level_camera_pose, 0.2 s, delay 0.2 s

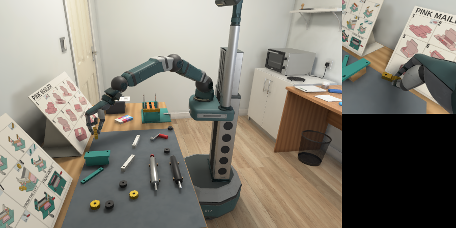R -323 452 856, 8 89 -44, -96 -4 -26, 0, tips 15 36 124, 17 58 126, 7 44 64. Base. Camera 527, 0 39 92, 100 -1 0
R419613464508589456404496474000t500500500i500500500m500500500 B500500500

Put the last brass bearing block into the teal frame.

R434605479508590456403496474000t505529487i504473487m500501498
